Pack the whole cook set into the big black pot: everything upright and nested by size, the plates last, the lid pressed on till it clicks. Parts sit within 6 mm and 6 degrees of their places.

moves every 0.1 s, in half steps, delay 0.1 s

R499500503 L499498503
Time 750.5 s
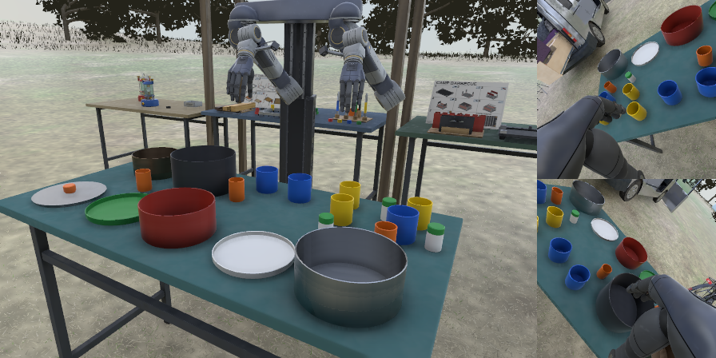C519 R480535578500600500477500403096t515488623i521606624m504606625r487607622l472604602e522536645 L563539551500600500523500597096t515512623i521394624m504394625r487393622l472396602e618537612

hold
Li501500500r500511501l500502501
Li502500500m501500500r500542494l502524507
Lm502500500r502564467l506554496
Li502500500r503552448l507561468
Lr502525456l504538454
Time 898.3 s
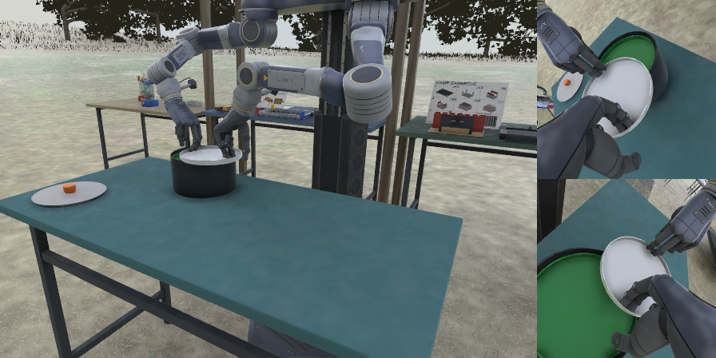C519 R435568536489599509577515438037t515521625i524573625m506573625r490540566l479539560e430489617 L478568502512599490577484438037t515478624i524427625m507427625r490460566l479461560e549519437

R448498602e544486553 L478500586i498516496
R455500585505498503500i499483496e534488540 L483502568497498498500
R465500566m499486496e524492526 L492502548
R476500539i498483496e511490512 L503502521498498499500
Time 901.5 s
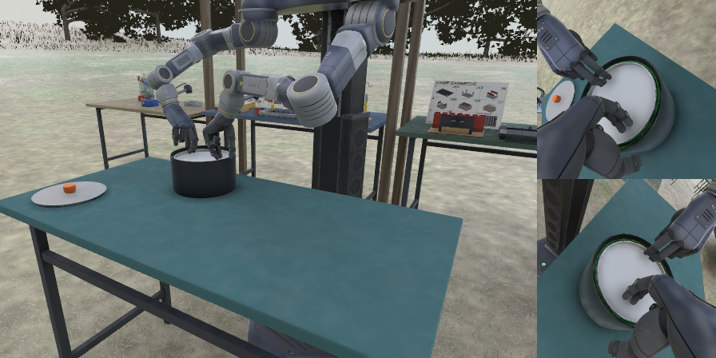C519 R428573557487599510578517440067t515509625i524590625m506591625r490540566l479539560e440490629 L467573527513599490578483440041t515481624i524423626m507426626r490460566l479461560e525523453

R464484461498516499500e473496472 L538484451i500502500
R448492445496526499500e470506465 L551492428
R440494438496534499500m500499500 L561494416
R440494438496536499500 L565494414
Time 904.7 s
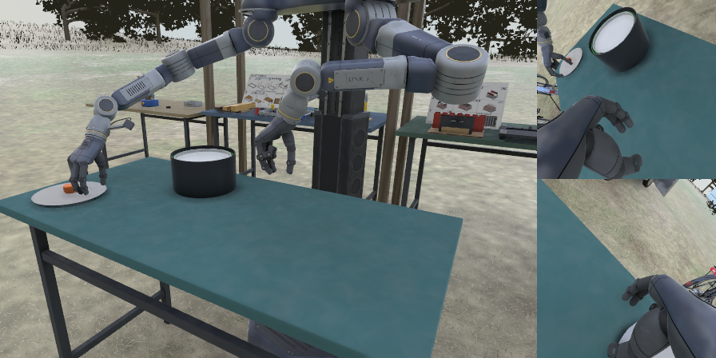C519 R372591503501600500470500405065t515507625i524586625m506587625r490540566l479539560e423509582 L508568470513599490578483440040t515481624i524426625m507426626r490460566l479461560e595509437

B496479508
B495467513
B494456517
B492448520
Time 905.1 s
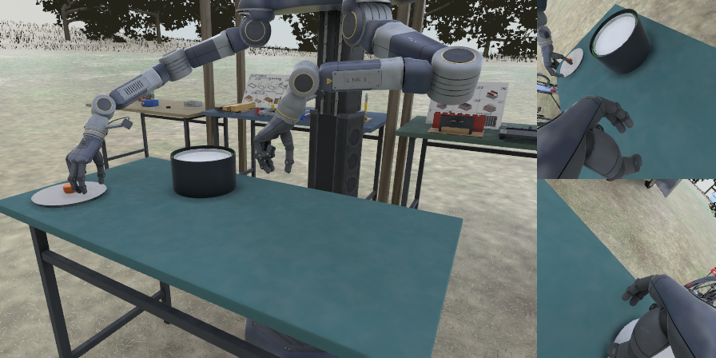C519 R369591504500600501473501404065t515507625i524586625m506587625r490540566l479539560e418509586 L506568475513599490580484442040t515481624i524426625m507426626r490460566l479461560e593509445

B491442523
B491439524
B491439524
B492443523
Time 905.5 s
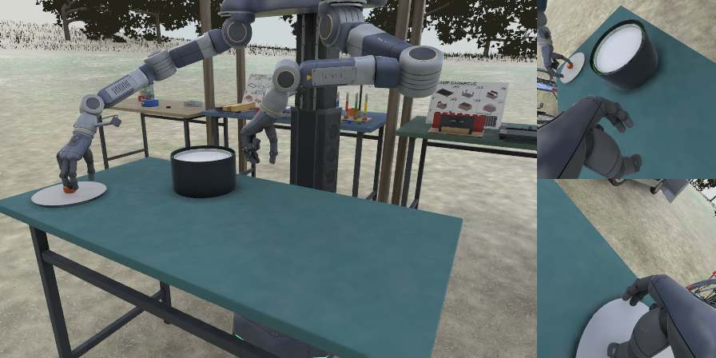C519 R357591514501600500479500402065t515507625i524586625m506587625r490540566l479539560e401509598 L496568494514599491583483447040t515481624i524426625m507426626r490460566l479461560e585509469

B493448521
B493455518
B494464514
B496475510
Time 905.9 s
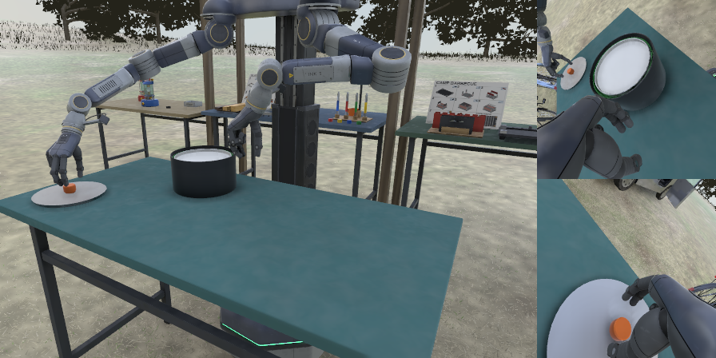C519 R346592521501600500485500401065t515507625i524586625m506587625r490540566l479539560e385509607 L486568510515599492587483453040t515481624i524426625m507426626r490460566l479461560e577509490

B498487505
hold
hold
hold
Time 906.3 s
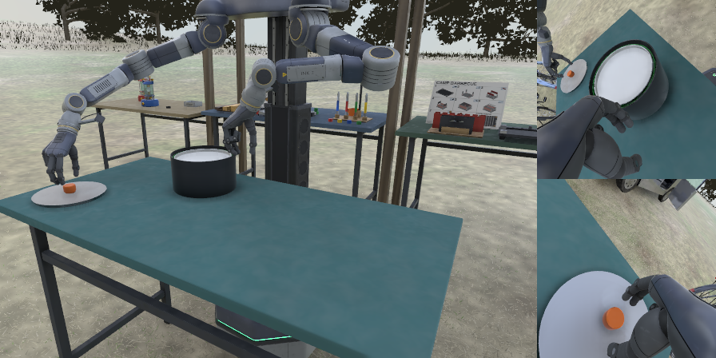C519 R343591523501600500487500401065t515507625i524586625m506587625r490540566l479539560e379509610 L483568515515599492587483455040t515481624i524426625m507426626r490460566l479461560e574509497

hold
hold
R500516503t500504500i500494500m500495500 L499498504
R500532500499498501500t500511500i500487500m500488500
